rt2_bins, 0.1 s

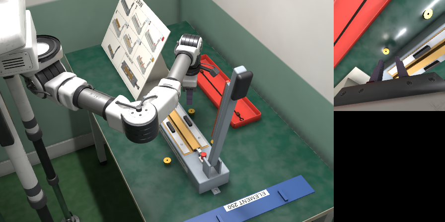R 698 3 96, -1 0 -100, -35 -94 0, 32. Base. Camera 359 -1028 1055, 17 71 -69, 96 -27 -3

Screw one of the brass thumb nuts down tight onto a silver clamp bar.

0 129 129 115 128 128 149 181 128 128 128
